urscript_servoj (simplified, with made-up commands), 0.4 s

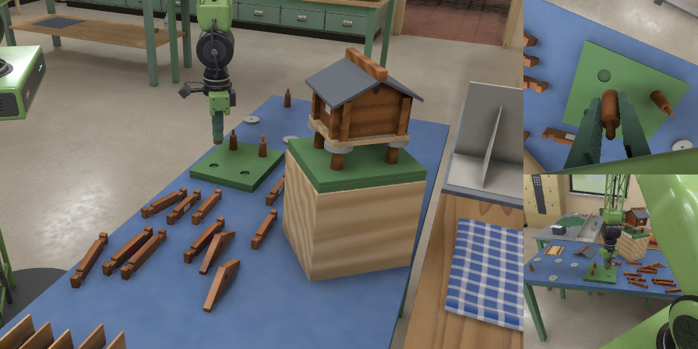R joints 13 47 132 -2 0 -11, 633 -133 94, 0 0 -100, 0 100 0, 21. Torso joints 782. Base. Camera 475 -1345 676, 19 85 -49, 98 -21 2
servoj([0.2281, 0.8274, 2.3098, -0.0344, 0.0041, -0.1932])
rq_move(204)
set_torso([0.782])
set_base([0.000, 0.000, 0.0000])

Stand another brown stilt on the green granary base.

servoj([0.2475, 0.8617, 2.3268, 0.0256, -0.0441, -0.2721])
rq_move(228)
set_base([0.000, 0.000, -0.0003])
